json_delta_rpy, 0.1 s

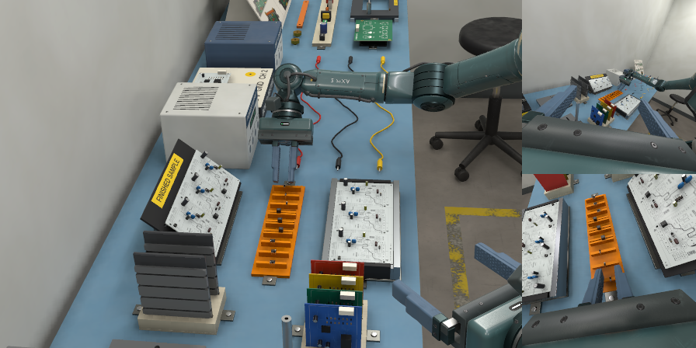R 556 -301 43, 5 70 -71, 100 -8 0, 21. L 335 330 320, 55 -83 -7, -83 -55 0, 110. Base. Camera 467 989 881, 9 -84 -54, -100 -7 -5

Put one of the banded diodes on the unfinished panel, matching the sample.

{"right": {"position": {"x": -0.5, "y": -0.6, "z": -3.1}}}
